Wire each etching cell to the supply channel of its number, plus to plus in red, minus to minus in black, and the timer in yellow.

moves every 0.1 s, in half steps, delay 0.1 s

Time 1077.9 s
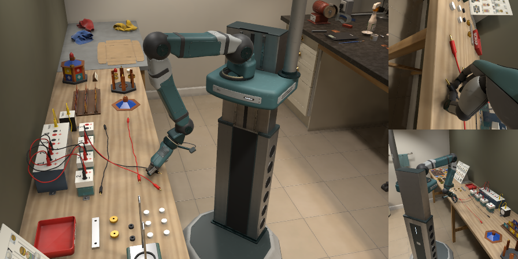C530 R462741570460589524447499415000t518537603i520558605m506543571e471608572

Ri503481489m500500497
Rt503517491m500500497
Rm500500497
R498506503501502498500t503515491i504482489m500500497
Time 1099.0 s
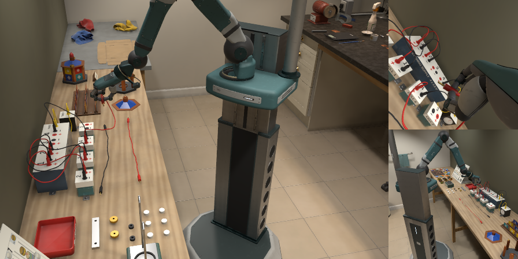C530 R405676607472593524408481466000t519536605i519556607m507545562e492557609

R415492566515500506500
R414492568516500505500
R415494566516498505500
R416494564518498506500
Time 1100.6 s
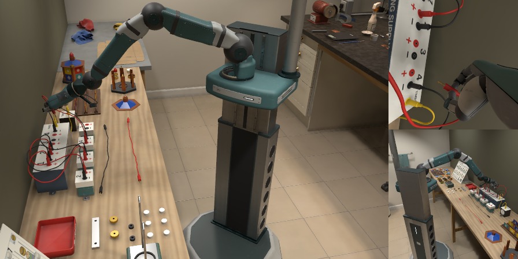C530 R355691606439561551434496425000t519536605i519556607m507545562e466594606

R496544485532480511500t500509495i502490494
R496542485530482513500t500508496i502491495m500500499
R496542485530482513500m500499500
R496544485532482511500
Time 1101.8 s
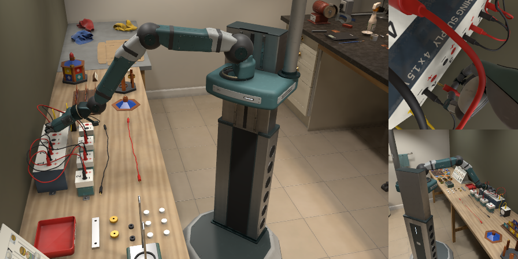C530 R353704601423535553448513416000t519535606i519556607m507545562e462610603

R496516502482508507500
R492508501
R490506500499500502500
R490506500
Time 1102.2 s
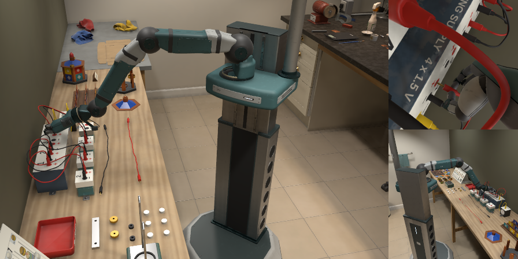C530 R351707602424537553444505417000t519535606i519556607m507545562e462614603

R491504498500500500500
R494506501
R497506500497502498500
R502506501494502495500
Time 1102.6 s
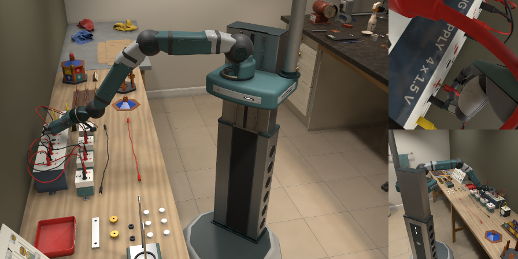C530 R350708602424538553444505417000t518535606i519556608m507545562e461616603

R507500500487506488500
R513498500480508483500t502511495i501490494m500500501
R514500501479510481500
R514500501480510480500t503512493i502489493
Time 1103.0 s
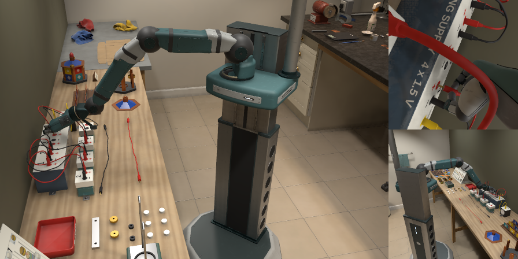C530 R352708602432552552440501420000t518535606i519556607m507545562e462611603

R510500500488508486500t503515491i503487492
R506500499t503517490i503485490
Rt502519488i502482487
R500500500500500500500t503521486i504481485
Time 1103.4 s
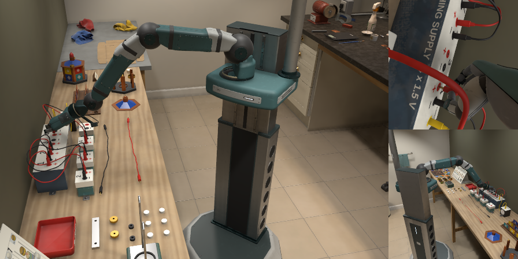C530 R354709602437559551437500422000t519535606i519556608m507545563e462609604

R500500500t503520487i504482486
Rt502516490i503485489m500500499
Rt502512493i503488492
Rt502514492i503486491
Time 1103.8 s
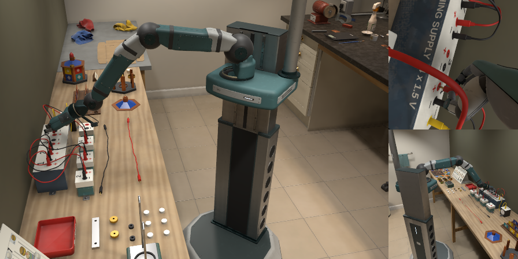C530 R354709602437559551437500422000t519535606i519556608m507545562e462609604

Rt502512494i503489493
R501502498t501510495i502491494
R501506498
R500510500t501511494i502490494m500500501
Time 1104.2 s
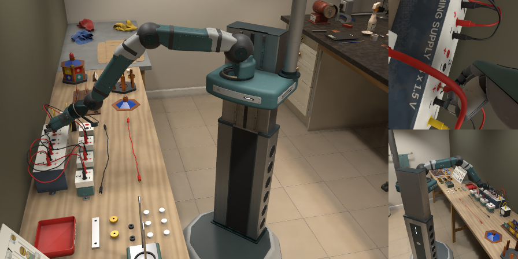C530 R354709602437559551437500422000t518535606i519556608m507545562e462609604

R502512501t502513492i503487492
R502516501t503516491i504485490
R503516502t503518489i504483488
R506520502t503520487i504481486
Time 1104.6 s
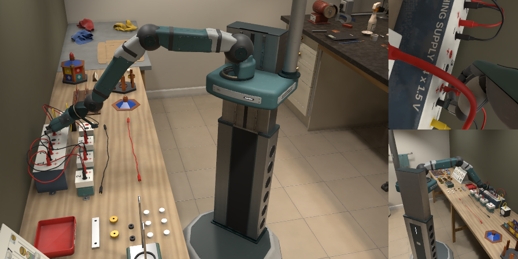C530 R354711602437559551437500422000t518536606i519556608m507545563e462611604

R505524504t503522485i505479484
R505528504
R504524501
R503526500
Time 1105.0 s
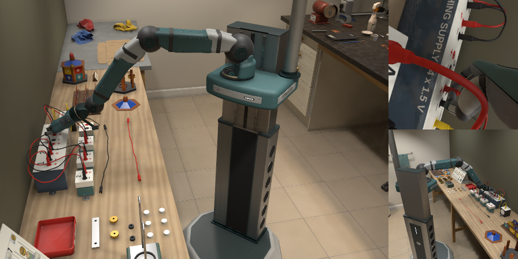C530 R354712602436558551437499422000t518536605i518557608m507545563e462613604

R506528499
R507530500
R506530505
R505530506
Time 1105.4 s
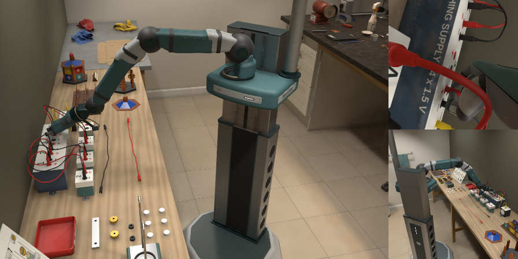C530 R354713602436558550437499422000t516537605i518557608m507545563e462613604

R502530507
R499524504t503513493i503485491
R497510500t501502499i501497499
R497500498t500498500i500501500
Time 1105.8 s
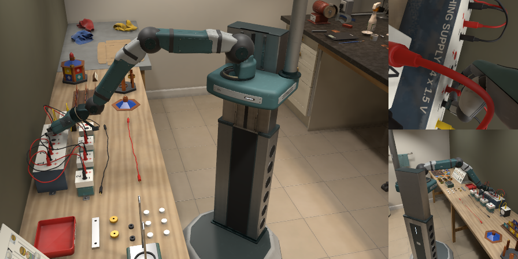C530 R354713602437559551437499422000t515536605i519557608m507545563e462613604

R497496498t500496501i499504500
R501488496t500493502i498508500m500499502
R513476490500498500500t501493502m500499506
R525466484t502494501i500504500m500498507
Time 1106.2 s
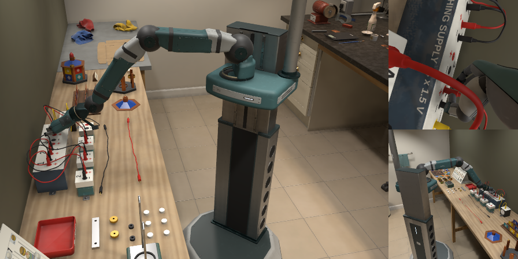C530 R355711601437559550438500422010t515529606i518564608m507544565e462609603

R534456485498498499500t502499500m500499507
R540448493496502495500t501502500m499500506
R550438507492506491500
R555432517490510487500
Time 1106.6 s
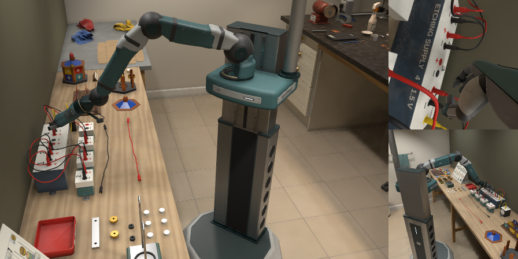C530 R364700599439563549437500422010t517529607i518565608m506543573e466594602

R557430524488512486500m500500501
R549440522490510487500
R526466515494506491500
hold
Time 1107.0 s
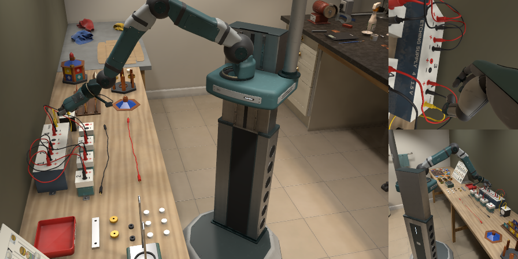C530 R374688602448570548432500426010t517530607i518565608m506543574e473579604

hold
hold
hold
hold
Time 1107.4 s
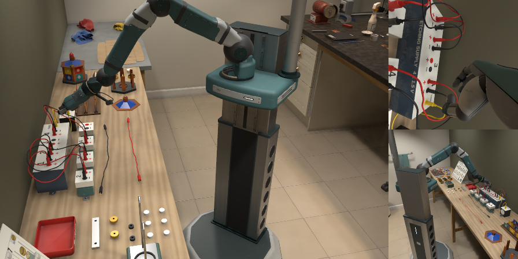C530 R374688603448571548432500427010t517530607i518565608m506543574e473579605

hold
hold
R533472503498502499500
R568444506
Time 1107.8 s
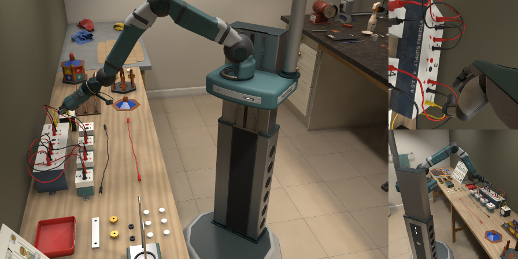C530 R376687603449571548432500427010t517530607i518565608m506543574e475577605

R585438520497506498500
R583454536495510496500
R567484561494516495500
R550512583493520492500
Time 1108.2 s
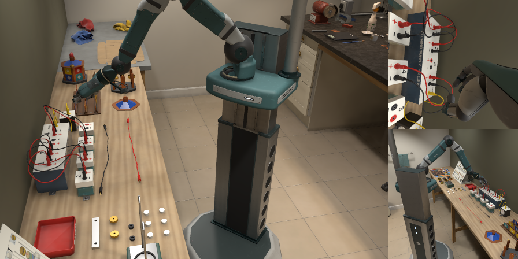C530 R393678610453574549427499431010t517530607i518565608m506543574e485563608

R539530595493524492500
R535538597494524495500
R533540598494524495500
R532540597494524495500
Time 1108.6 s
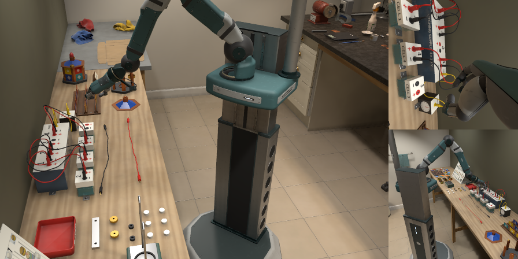C530 R401685630465578552417499445010t517530607i518565608m506543574e484565616

R527546593492524494500
R521554591494524495500
R509566584492522497500
R498576576494520498500
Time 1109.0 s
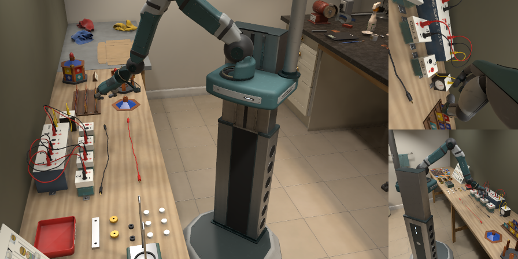C530 R405697648477582552408499460010t517530607i518565608m506543574e480572626

R486586562495514496500
R475590549497510498500
R467594537496508499500
R464594531497506500500
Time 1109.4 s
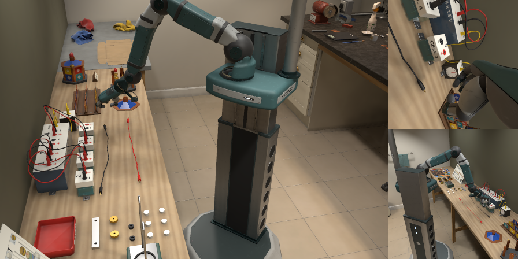C530 R400716659483584551405500469010t517530607i518565608m506543574e471589633

R461594528497506500500
R463588525497504500500
R476556515498502499500
hold
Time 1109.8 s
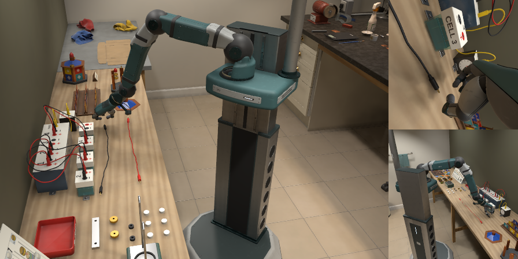C530 R394733664486585550404500472010t517530607i518565608m506543574e467607636

hold
hold
hold
hold
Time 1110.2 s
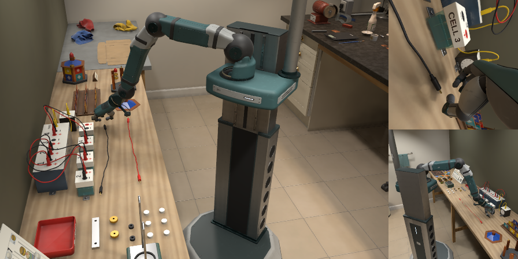C530 R394733664486585550404500472010t517530607i518565608m506543574e466608636

R498500499
hold
hold
hold
R505514484497500500500
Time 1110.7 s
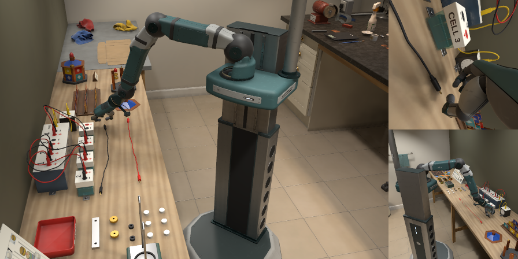C530 R393733664485585550404500472010t517530607i518565608m506543574e466608636

R509526472496500499500
R510532470496500499500
R508530476
R505528486498500499500
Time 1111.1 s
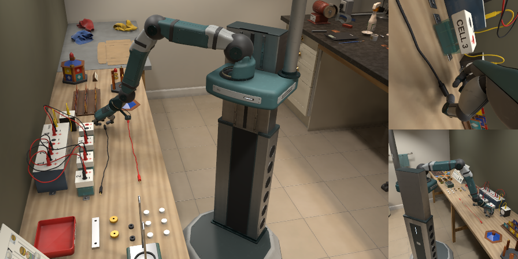C530 R395738659486587548404500472010t517530607i518565608m506543574e465612634

R501522496
R501514498
Rt501504500i500496501
hold
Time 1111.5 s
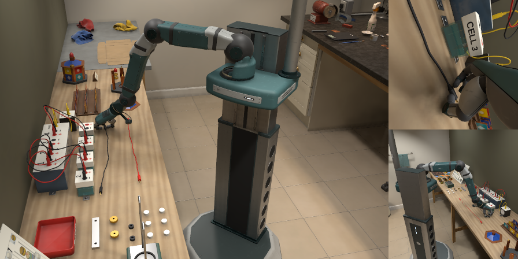C530 R395741658485587547404499472009t517530606i518564607m506543574e465614634

hold
Rt501502500i501495500
R504510501t500502500
Ri500495500
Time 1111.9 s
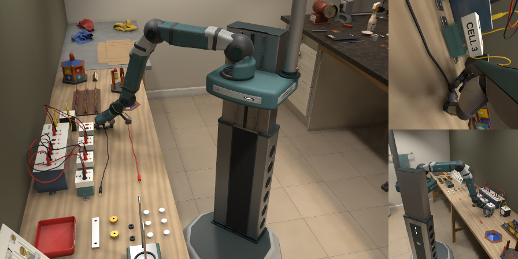C530 R395741658485587547404499472003t517534606i518561607m506543574e465614634

Rt500497501i500496501
Rt501498501i500501501
Rt501507497i501493497m500500499
Rt503516491i503486491m500500497
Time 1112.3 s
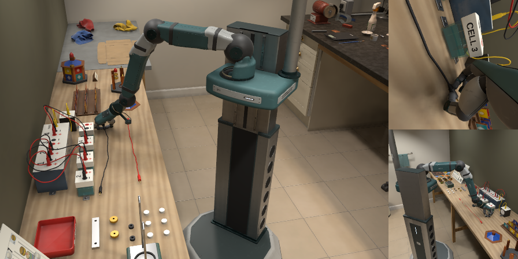C530 R395741658485587547404499472002t517534606i518559607m506543574e465614634

Rt504522486i505480487
Rt503520487m500500497
Rt503520488m500500497
Ri504480488m500500497
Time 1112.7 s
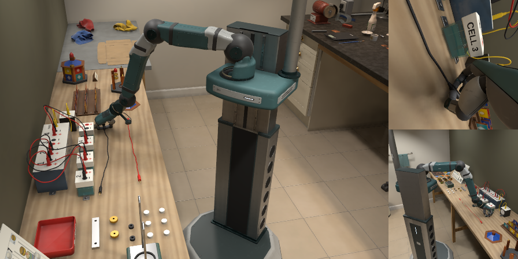C530 R395741658485587547404499472000t518538604i519558606m506543570e465614634

Rt502518490m500500497
R504506501m500500497
R504496501
R504482501500500500500t503518488i504480486m500500497
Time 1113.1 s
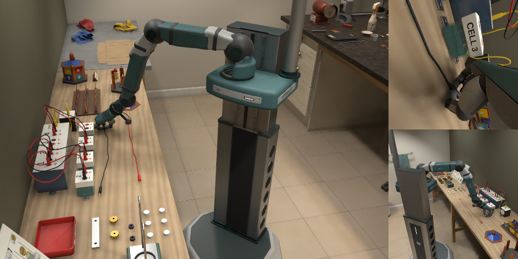C530 R395741658486587547404499472000t517538604i519558607m506543566e465613634

R502460497495506504500t503518489i504481486
R506444489487514508500t502514492i503484489m500500497
R508436483480520513500t502510495i502487492m500501497
R509438479478522516500t502506497i502490494
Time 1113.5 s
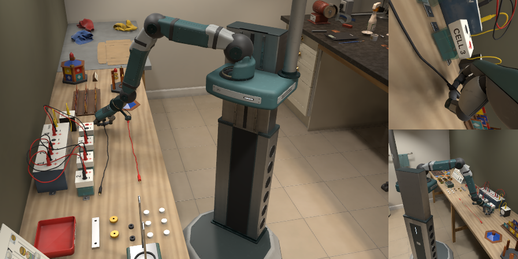C530 R396732656485589542403494478000t517538605i519558607m506543563e466603633

R509442479475522516500t502508496i501489493m500502499
R509444479475522516500
R509452479475522516500t501508496i501491494
R506460479475522516500m500500501
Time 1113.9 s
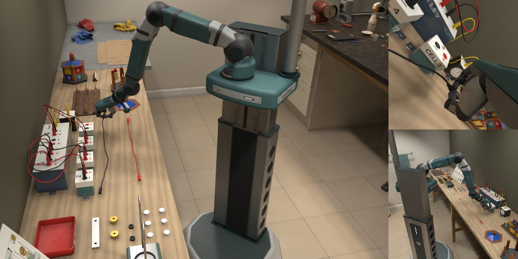C530 R398720651480594529402480497000t518536605i518557607m506545562e469593631

R505468481474520515500t501508497
R503474482474520515500
R503480482474520515500
R503486482472520517500
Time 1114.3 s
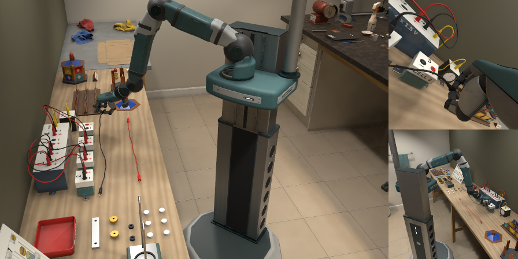C530 R398713646472595514406470516000t517536605i518557607m506545563e471589630

R503490482472518517500
R502492481472518517500
R500494483472518517500
R500496483472516517500
